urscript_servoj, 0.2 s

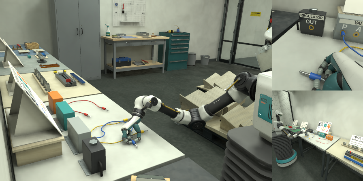R joints 32 30 94 58 -81 12, 576 -284 -2, -6 51 -86, 99 10 0, 2, tips 18 34 106, 18 58 107, 6 44 63, -10 42 57, -22 41 51. Torso joints 263. Base. Camera 903 671 612, -31 -90 -32, -95 32 3
servoj([0.5614, 0.5213, 1.6459, 1.0071, -1.4146, 0.2170])
rq_move(249)
set_thumb([0.018, 0.034, 0.106])
set_index([0.018, 0.058, 0.107])
set_middle([0.006, 0.044, 0.063])
set_ring([-0.010, 0.042, 0.057])
set_little([-0.022, 0.041, 0.051])
set_torso([0.263])
set_base([0.000, 0.000, 0.0000])

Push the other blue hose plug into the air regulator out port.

servoj([0.5679, 0.5275, 1.6547, 1.0123, -1.4241, 0.2278])
rq_move(255)
set_thumb([0.019, 0.048, 0.098])
set_index([0.021, 0.044, 0.099])
set_ring([-0.011, 0.042, 0.056])
set_little([-0.021, 0.041, 0.051])
